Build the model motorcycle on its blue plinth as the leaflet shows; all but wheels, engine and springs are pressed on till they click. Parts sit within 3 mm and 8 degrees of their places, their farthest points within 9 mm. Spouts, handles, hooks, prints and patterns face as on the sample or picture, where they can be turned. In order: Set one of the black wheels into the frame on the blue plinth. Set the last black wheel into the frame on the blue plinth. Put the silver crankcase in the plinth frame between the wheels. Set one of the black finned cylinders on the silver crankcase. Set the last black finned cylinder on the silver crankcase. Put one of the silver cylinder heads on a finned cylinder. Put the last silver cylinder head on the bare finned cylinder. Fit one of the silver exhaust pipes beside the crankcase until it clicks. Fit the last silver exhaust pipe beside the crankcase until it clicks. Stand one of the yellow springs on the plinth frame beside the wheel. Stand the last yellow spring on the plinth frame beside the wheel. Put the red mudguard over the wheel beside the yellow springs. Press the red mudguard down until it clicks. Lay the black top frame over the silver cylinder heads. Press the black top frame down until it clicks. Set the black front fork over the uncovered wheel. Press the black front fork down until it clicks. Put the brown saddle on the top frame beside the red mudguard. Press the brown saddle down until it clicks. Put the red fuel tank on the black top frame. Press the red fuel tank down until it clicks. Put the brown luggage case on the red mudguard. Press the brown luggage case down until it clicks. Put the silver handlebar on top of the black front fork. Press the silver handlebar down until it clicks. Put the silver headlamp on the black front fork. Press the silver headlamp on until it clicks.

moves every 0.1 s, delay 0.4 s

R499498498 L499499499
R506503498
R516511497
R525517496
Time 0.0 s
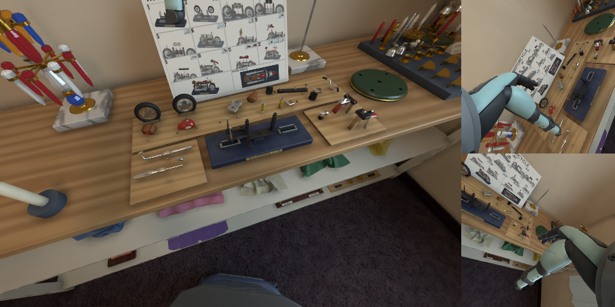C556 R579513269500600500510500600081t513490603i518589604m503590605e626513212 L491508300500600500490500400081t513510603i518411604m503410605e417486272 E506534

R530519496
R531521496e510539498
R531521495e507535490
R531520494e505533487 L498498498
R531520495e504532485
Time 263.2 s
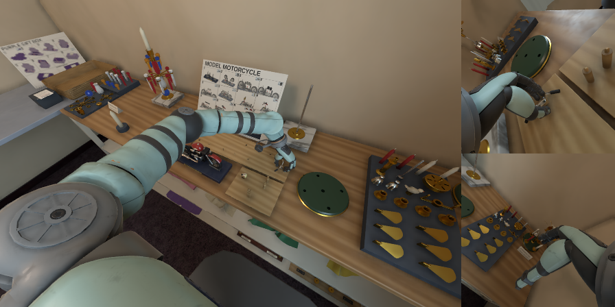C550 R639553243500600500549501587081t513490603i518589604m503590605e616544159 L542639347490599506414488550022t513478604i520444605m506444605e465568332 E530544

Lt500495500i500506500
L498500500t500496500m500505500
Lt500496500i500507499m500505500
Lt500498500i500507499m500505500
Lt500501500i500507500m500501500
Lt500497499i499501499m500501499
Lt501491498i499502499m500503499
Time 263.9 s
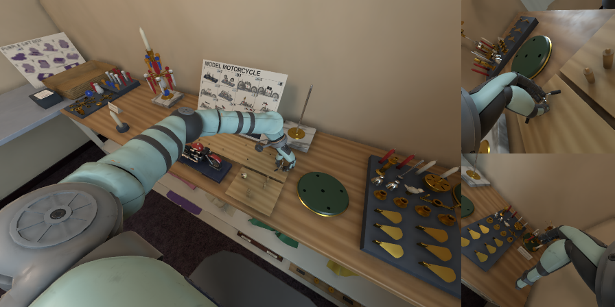C550 R639553243499600500549501587081t513490603i518589604m503590605e615544159 L542639348490599506414489550012t513473605i520448606m506449605e465568333 E530544

Lt501489497i499502498m499504498
hold
Li499504498
hold
Li499504499
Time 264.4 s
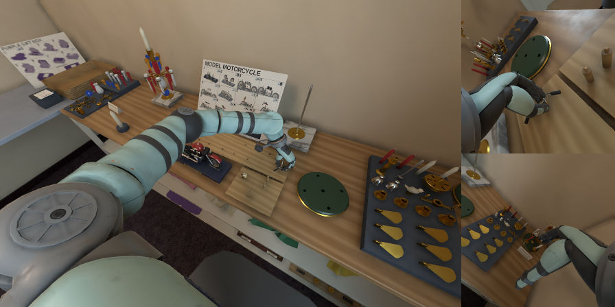C550 R639553243500600500549501587081t513490603i518589604m503590605e616544159 L542640348490599506414489550009t513472605i520451605m506451605e465568333 E530544

hold
L498497499
L497487500
L493477500
L479476501
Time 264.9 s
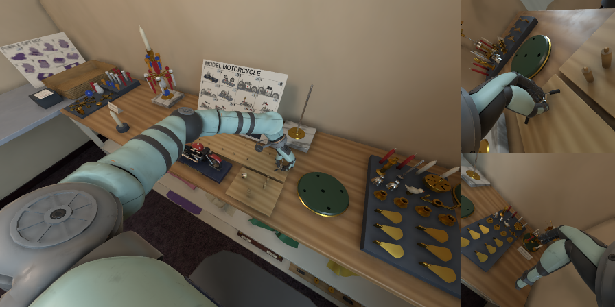C550 R639553243500600500549501587081t513490603i518589604m503590605e616544159 L542640348490599506414488550008t513472604i520451605m505451605e465568332 E530544

L466479503500501500500
L457480504
L453482504499501500500
L452484505e459485499
L453483505
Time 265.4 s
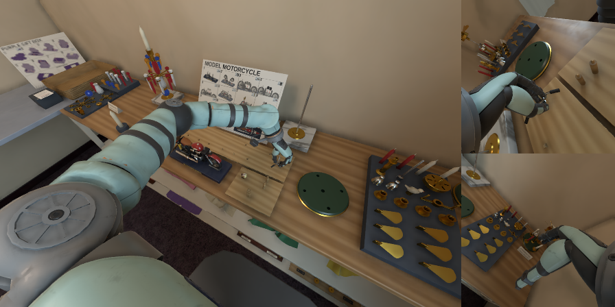C550 R639553243499600500549501587081t513490603i518589604m503590605e615544159 L536631348490599506414488550008t513472604i520451605m505451605e459563335 E530544

L453483504500501500500
L452483504
L452483505
L453484505499501500500
L453483504
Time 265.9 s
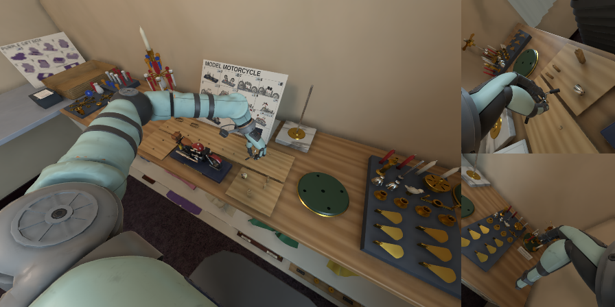C550 R639553243499600500549501587081t513490603i518589604m503590605e616544159 L512622351491599507415489551008t513472604i520451605m505451605e436555335 E530544

L453483504t499492498
L452483505500501500500e471482482
L454485504e477483484
L465494503
L477504502
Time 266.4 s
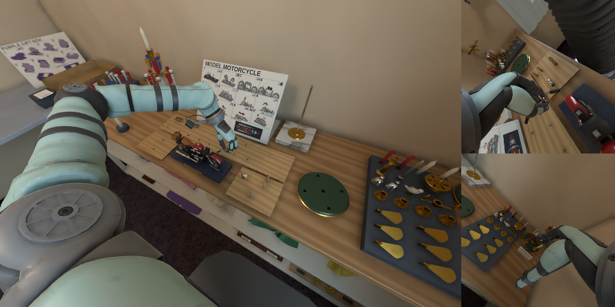C550 R639553243500600500549501587081t513490603i518589604m503590605e616544159 L486613353491599507415489552008t513472604i520451605m505451605e415547328 E530544

L488505501
hold
hold
hold
hold
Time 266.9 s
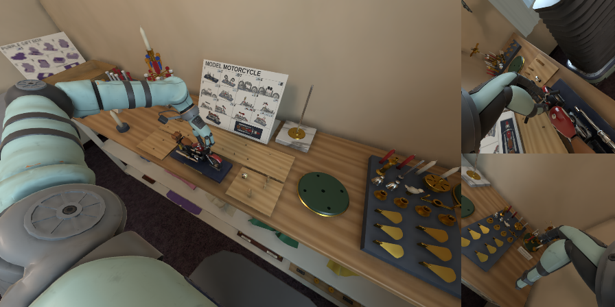C550 R639553243500600500549501587081t513490603i518589604m503590605e616544159 L468611355492599507416489553008t512472605i520451605m505451605e404541320 E530544

hold
hold
L500498499
Lt501491498
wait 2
L500500498500499500500
L500501497500498499500
hold
